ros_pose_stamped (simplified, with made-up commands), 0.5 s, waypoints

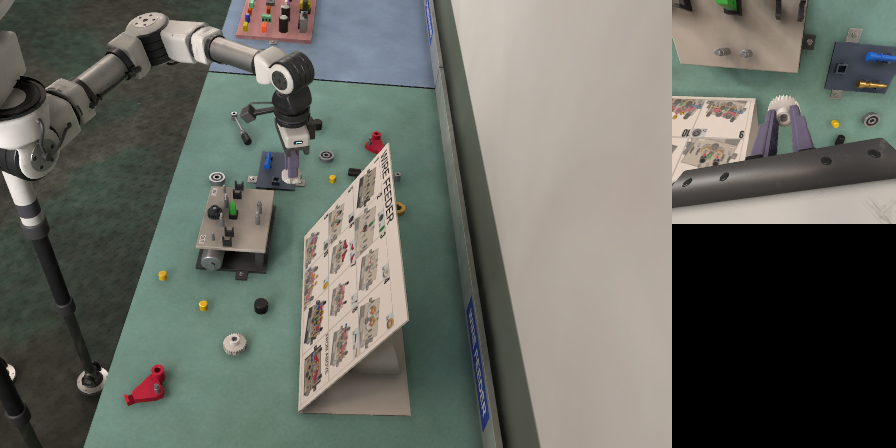R 721 128 141, 1 0 -100, -30 95 -1, 16. Base. Camera 797 -944 1016, 2 72 -69, 100 4 7
pose: {position: {x: 0.7211, y: 0.1282, z: 0.1414}, orientation: {x: -0.153, y: 0.988, z: -0.002, w: 0.007}}
gripper: {position: 0.0163}
base: {forward: 0.0000, left: 0.0000, turn_left: 0.000}

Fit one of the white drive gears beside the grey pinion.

pose: {position: {x: 0.6002, y: 0.0876, z: 0.1395}, orientation: {x: -0.172, y: 0.985, z: -0.003, w: 0.001}}
gripper: {position: 0.0104}
